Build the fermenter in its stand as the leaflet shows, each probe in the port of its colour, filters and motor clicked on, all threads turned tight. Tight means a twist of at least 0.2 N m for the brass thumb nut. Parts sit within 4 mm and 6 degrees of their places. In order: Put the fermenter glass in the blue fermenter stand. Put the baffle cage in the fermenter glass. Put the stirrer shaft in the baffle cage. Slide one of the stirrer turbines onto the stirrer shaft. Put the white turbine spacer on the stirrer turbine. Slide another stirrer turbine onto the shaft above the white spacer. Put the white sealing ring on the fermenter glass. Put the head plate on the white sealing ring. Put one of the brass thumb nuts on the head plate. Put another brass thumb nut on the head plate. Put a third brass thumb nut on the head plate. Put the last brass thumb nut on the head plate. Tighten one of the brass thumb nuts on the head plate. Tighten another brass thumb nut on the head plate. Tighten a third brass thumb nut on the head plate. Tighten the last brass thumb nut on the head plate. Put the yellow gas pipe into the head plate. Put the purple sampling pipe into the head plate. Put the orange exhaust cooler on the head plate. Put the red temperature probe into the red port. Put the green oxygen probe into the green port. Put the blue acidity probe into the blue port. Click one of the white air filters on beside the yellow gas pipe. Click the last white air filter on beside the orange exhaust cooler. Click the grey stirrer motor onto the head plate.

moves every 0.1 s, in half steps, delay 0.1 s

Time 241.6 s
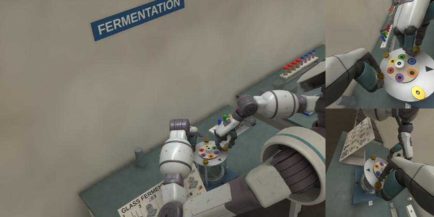C533 R550793584499600501404499473014t519534652i523583654m509554582e685755608 L509794589501600500490500400011t519464652i523417654m509447584e487769455

R499500502496408499500m500500508 L498498499502406504500
R499506502496406499500m500500508 L501498498502404504500
R497506500497414500500t501501500m500501506 L501494498502412504500t502502502i499495501m499499508
Rt501505500i500497500 L502500501t502499502
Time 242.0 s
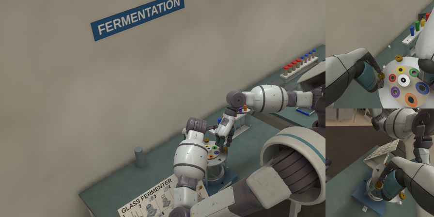C533 R550794584499600499439498421016t520532653i523583654m509554591e674753611 L509793589500600501551501414013t519465652i523416654m509447586e496778459

R500500500498500499500 L500504500500498503500t502498501
R501502498500548497500i500497500 L498504499499548502500t501495499i500506499
R501502498501580498500t501505499i501494499 L498500499499580502500t502481494i503522495m500500498
R501498498500590500500t502522493i503478493m500500497 L497498500500592500500t504466486i506536487m500500496
